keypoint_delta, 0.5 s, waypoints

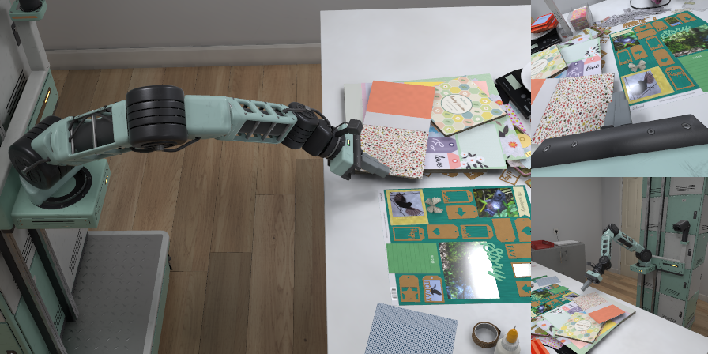R 184 1167 1147, 82 57 -6, -7 0 -100, 0. Camera 1220, -4 71 70, 100 6 0

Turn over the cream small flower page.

R499526508499501496499501496
